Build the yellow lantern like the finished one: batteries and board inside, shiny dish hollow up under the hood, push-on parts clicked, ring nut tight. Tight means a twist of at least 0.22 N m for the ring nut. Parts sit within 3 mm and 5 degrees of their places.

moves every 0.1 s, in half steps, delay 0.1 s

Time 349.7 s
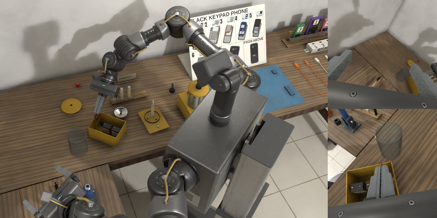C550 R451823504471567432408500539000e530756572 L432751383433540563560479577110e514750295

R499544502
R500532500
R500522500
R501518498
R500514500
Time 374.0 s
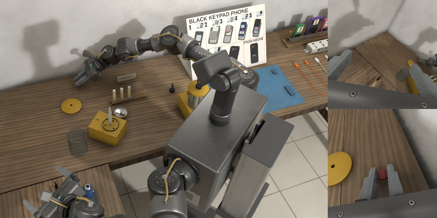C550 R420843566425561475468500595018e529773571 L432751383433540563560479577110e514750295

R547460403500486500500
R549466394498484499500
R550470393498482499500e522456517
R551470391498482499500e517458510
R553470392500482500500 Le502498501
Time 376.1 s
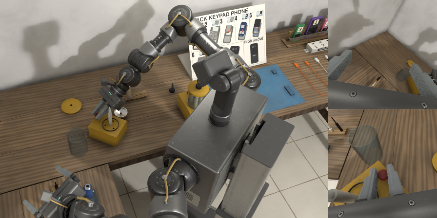C550 R449828505437562452439500580018e534756575 L432751383433540563560479577110e514749295

R502514501
R500510500
hold
hold
hold
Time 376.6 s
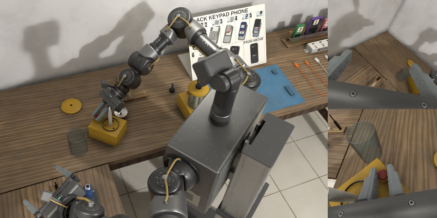C550 R449831505437561452440500580018e534758575 L432751383433540563560479577110e514749295

R500510500
R502522501
R502530501
R502532501
R502538501e489514492
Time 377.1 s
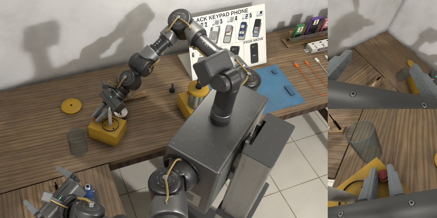C550 R449832505435559452440499580018e535760575 L432750383433540563560479577110e514749295

R502540501e488512493
R502542501
R502540501
R502530501
R502518501
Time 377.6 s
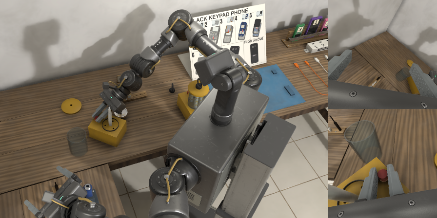C550 R449832504435558451440499580018e534760575 L433751382433539563560479577110e514749295

R502510501
R502502501
hold
hold
hold
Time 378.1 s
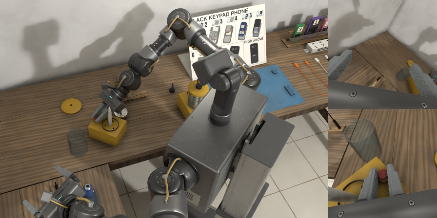C550 R449832504437561452439500580018e534759575 L432751383433540563560479577110e514749295

R502500501501500498512
hold
hold
hold
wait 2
R500476500
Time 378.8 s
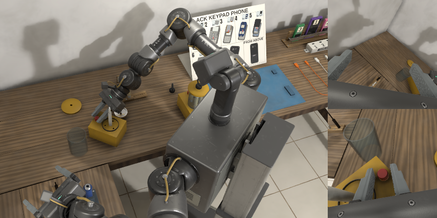C550 R449832505437561452439500580030e534758575 L432751383433540563560479577110e514749295

R504454505
R514446531501506498500
R527460560502514497500
R539478589502520497500e567474538
R546496602502524497500e577482540
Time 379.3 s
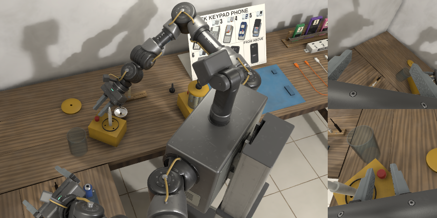C550 R453823512435562456444500583030e542751580 L432751383433540563560479577110e514749295

R551504608502524494500e581488538
R551506608502524494500e584494535
R548502606502524494500
R545506596502522497500e583514529
R537504580502518497500e572516524
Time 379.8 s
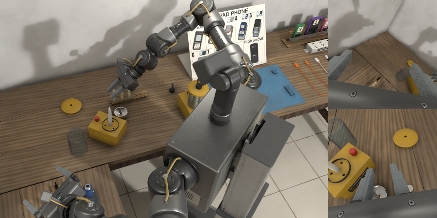C550 R464824537430566471462500592030e562750588 L432751383433540563560479577110e514749295

R528504559502514497500
R516502532
hold
hold
hold
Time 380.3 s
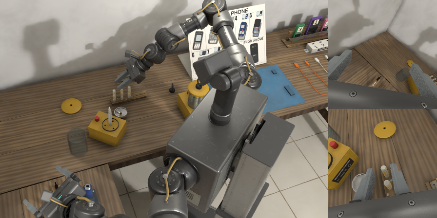C550 R469824547429567477469500595030e569751590 L432751383433540563560479577110e514749295

hold
R491518498498500499500
R484536495
R480548493
R482546494
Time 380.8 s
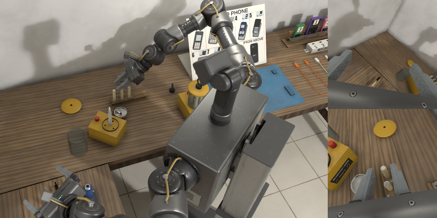C550 R467829547430567477469501595030e565755589 L432751383433540563560479577110e514749295

R486540495
R490536497
R492522497
hold
hold
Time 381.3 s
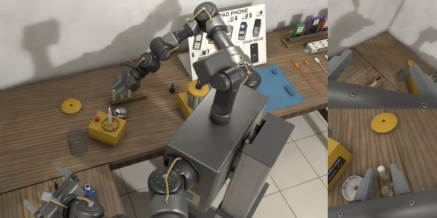C550 R464837546430567477469500595030e562760589 L432751383433540563560479577110e514749295

hold
R503500500500500500477
hold
R500500500
hold
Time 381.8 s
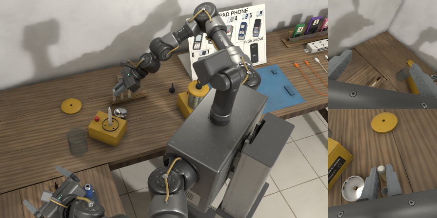C550 R465837546430567477469500595012e562760589 L432751383433540563560479577110e514749295

R500496500
R500474500
R500450497499498502500e506460499
R500434480500488500500e504454498
R501438458500476500500e496454495
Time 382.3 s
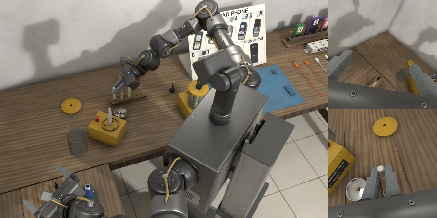C550 R465829545430567475467500594012e563754588 L432751383433540563560479577110e514749295

R502454437500464500500
R502470431500460500500
R501478428500458500500
R502480427500456500500
R505482426500456500500
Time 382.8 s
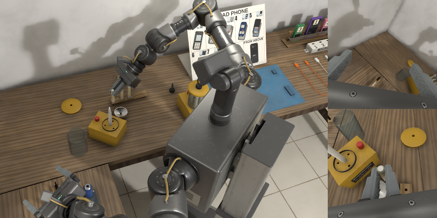C550 R465821529441567455439500579012e557749586 L432751383433540563560479577110e514749295

R505480426500456500500
R506480429500458500500
R504480431500458500500
R506482432500458500500
R504484435500460500500e450480470
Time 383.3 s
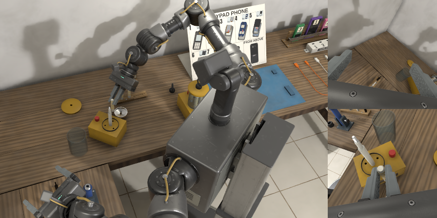C550 R466817512461567437415500553012e547745581 L432751383433540563560479577110e514749295

R504496448500468500500
R504510465500478500500
R502514484
R501508496
hold
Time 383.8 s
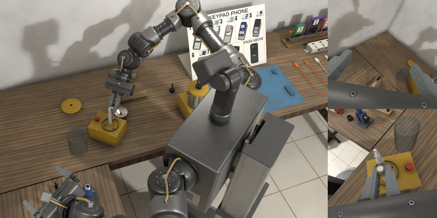C550 R467818504472567432407500538012e540744577 L432751383433540563560479577110e514749295

hold
hold
R502502501
R503506502
R503510502
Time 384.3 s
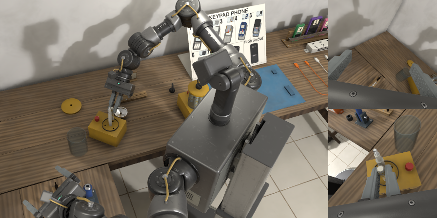C550 R467818504472567432408500538012e540745577 L432751383433540563560479577110e514749295

R502514501
R502516501
R500514500
R500508500
hold
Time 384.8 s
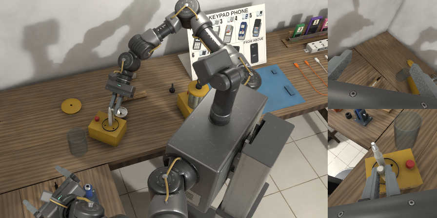C550 R467821504472567432408500538012e540747577 L432751383433540563560479577110e514749295

hold
R500500500
hold
R500506500
R500514500
R500520500
R502522501
